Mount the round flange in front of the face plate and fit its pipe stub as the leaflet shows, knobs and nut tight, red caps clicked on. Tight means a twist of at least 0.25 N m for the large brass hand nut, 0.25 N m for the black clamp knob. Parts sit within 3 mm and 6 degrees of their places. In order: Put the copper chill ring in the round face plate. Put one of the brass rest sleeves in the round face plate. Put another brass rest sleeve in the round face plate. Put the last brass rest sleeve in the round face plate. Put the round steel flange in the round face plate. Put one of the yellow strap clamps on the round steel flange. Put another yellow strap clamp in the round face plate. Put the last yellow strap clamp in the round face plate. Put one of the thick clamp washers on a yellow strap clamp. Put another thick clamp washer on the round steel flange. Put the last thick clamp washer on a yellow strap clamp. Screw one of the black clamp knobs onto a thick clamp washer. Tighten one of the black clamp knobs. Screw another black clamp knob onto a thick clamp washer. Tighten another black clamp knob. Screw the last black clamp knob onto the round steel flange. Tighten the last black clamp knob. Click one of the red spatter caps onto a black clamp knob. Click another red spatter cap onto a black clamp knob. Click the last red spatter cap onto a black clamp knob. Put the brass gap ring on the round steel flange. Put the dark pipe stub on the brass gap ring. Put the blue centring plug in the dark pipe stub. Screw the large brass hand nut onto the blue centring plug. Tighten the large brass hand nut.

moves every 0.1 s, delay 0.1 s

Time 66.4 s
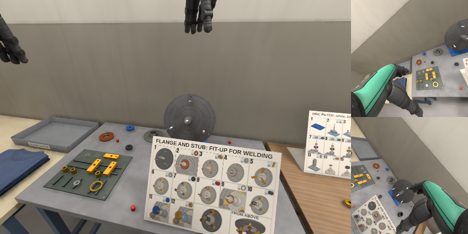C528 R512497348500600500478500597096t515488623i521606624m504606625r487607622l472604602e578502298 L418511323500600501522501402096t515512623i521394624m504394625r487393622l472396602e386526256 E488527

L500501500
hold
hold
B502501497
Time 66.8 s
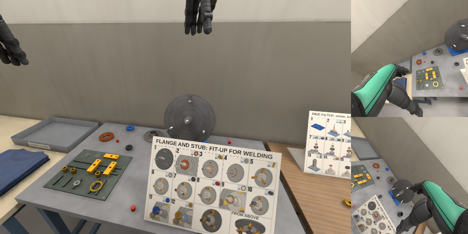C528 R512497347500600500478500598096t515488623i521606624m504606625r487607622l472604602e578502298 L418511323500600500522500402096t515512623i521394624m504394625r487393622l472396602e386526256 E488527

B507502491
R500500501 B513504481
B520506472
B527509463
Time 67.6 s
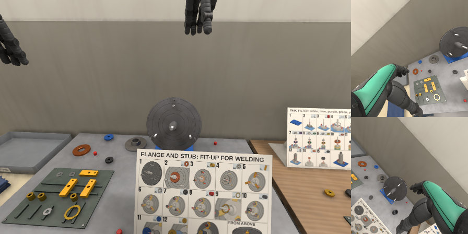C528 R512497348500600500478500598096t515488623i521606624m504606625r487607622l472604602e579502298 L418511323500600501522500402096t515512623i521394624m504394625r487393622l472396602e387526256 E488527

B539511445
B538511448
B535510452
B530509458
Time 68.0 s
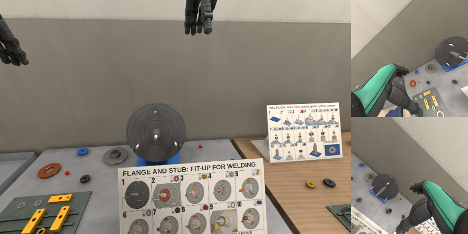C528 R512497348500600499478500598096t515488623i521606624m504606625r487607622l472604602e579502297 L419511323500600500522500402096t515512623i521394624m504394625r487393622l472396602e387526256 E488527

B525508465
B519506473
B512504482
B506502492
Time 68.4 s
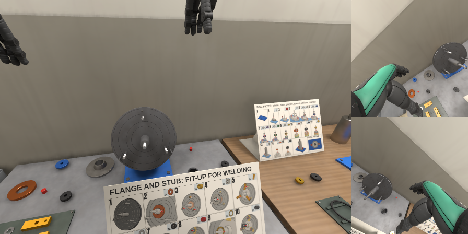C528 R512497348500600499478501598096t515488623i521606624m504606625r487607622l472604602e579502297 L418511323500600500522500402096t515512623i521394624m504394625r487393622l472396602e387525255 E488527

hold
hold
hold
hold
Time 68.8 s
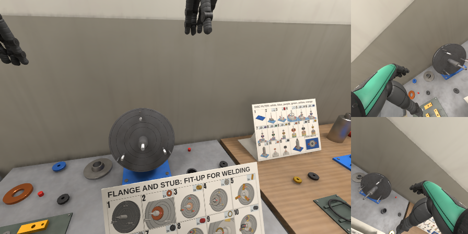C528 R512497347500600500478500598096t515488623i521606624m504606625r487607622l472604602e578502298 L419511323500600501522501402096t515512623i521394624m504394625r487393622l472396602e386526257 E488527

hold
E502501
E519506
E548515
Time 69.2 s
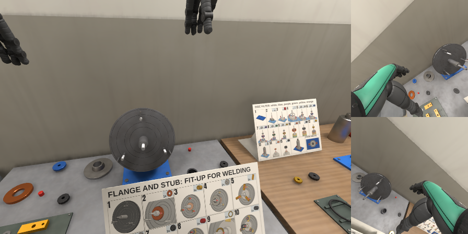C528 R514497347500600500479500598096t515488623i521606624m504606625r487607622l472604602e579502296 L420511324500600500520500402096t515512623i521394624m504394625r487393622l472396602e387525258 E488527

E582526
E608535
E616538
E605534
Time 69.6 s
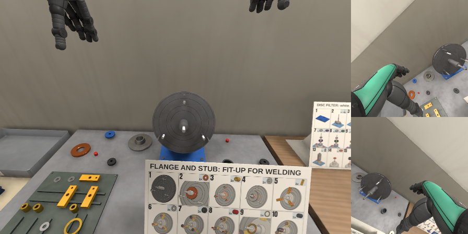C534 R552494338500600500511500599096t515488623i521606624m504606625r487607622l472604602e598499269 L455508345500600500488500401096t515512623i521394624m504394625r487393622l472396602e403523293 E507533

E575524
hold
hold
hold
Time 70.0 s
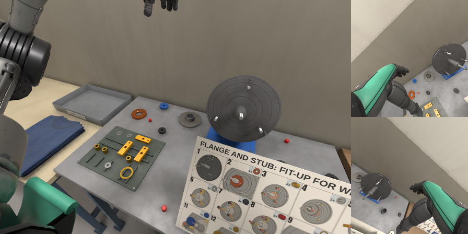C540 R584492317500600500542500591096t515488623i521606624m504606625r487607622l472604602e606497237 L494506355500600500458500409096t515512623i521394624m504394625r487393622l472396602e428521321 E525539

hold
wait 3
Lm500502500
Li498500500m500519499r500511501l500502501
Li496500500m500544485r500542494l502524507
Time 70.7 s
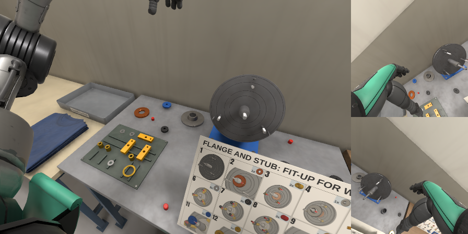C540 R584492316500600500543500591096t515488623i521606624m504606625r487607622l472604602e606497237 L495506355500600500457500410096t515512623i521394624m504396625r487394622l472396602e429521322 E526539

Li495500500m501554462r502563467l506554496
Lm502539457r503549448l507560467
Li498500500m501516471l504536455
Lm501503489l501509467
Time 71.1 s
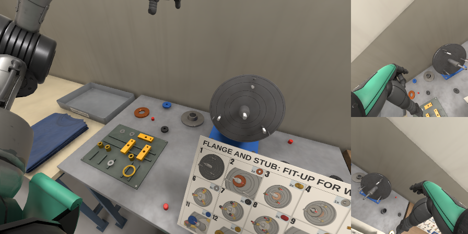C540 R584492316500600500543500591096t515488623i521606624m504606625r487607622l472604602e606497237 L495506355500600500457500410072t515512623i516396624m505455584r490460579l478460584e429521322 E526539

Lm501501494r500500496l500499486
Lm500500495r500499495l501499494
L497507504500498499500e492504498
L491519512500494496500e481510495
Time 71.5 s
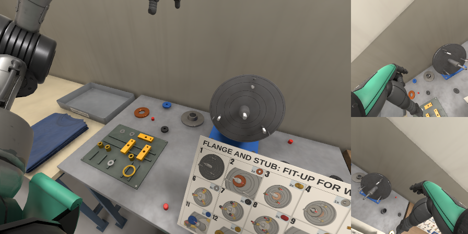C540 R584492316500600500543500591096t515488623i521606624m504606625r487607622l472604602e606497237 L495506355501600500457501410072t515512623i515394624m506457575r490460568l479461560e428521322 E526539

L485532519500491494500
L482541523500490493500
L481547525500489493500
L481548526500489493500
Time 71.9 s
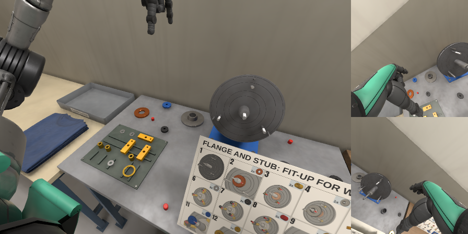C540 R584492316500600500543500591096t515488623i521606624m504606625r487607622l472604602e606497237 L490518362507600501467503406072t515512623i515394624m506456574r490460566l479461559e419528319 E526539

L482548526501489493500
L483548525501489493500
L482548525501489492500
L481548525500490492500
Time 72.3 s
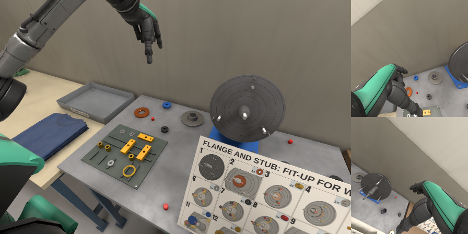C540 R584492316500600500543500591096t515488623i521606624m504606625r487607622l472604602e606497236 L483539373517598503483506402072t515512623i515394624m506456574r490460566l479461559e407537312 E526539

L480548525500489493500
L480548526501489493500
L481548526501489493500
L481547526501489492500
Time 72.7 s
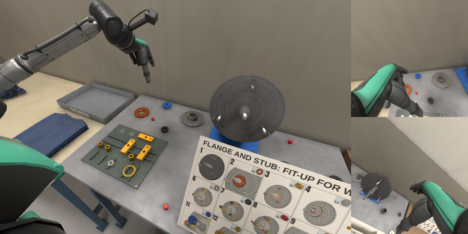C540 R584492316500600500543500591096t515488623i521606624m504606625r487607622l472604602e606497236 L475561385528596508501508400072t515512623i515394624m506456574r490460566l479461559e398541303 E526539

L480547527501489492500
L480547527501488492500e497505496
L480547527501488493500e501506500
L479545527502488493500
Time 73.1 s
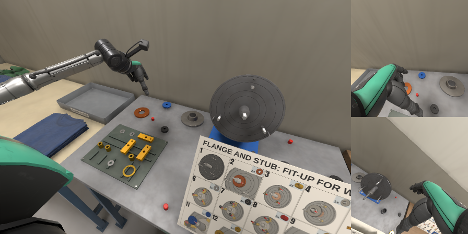C540 R584492316500600500543500591096t515488623i521606624m504606625r487607622l472604602e606497237 L467581397537592514518507402072t515512623i515394624m506457574r490460566l479461559e397544302 E526539

L479546527502489493500
L480547527501489492500
L480547528501488492500
L480547527502488492500
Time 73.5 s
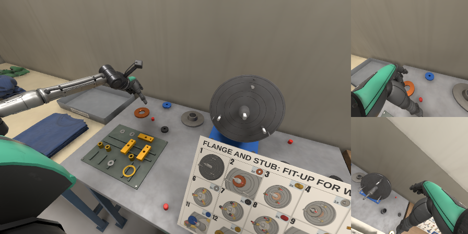C540 R584492316500600500543500591096t515488623i521606624m504606625r487607622l472604602e606497237 L458600408544587521534505406072t515512623i515394624m506457574r490460566l479461559e400550304 E526539

L480547526502488492500
L481547525501488493500
L485543521501489493500
L490535516501491494500
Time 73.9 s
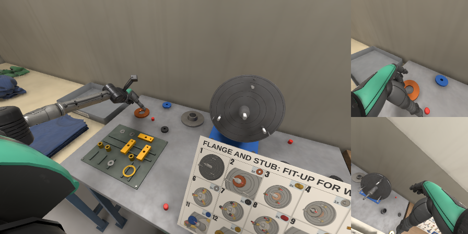C540 R584492316500600500543500591096t515488623i521606624m504606625r487607622l472604602e606497236 L450620419549582530549502413072t515512623i515394624m506457574r490460566l479461559e409560307 E526539

L494526510501493496500
L497518505501495498500
L499510502
L501504501
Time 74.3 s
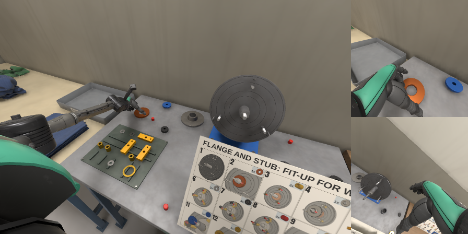C540 R584492316500600500543500590096t515488623i521606624m504606625r487607622l472604602e606497236 L448630423551579535556500417072t515512623i515394624m506457574r490460566l479461559e414566309 E526539

L500501501500499500500
hold
L500500500
hold
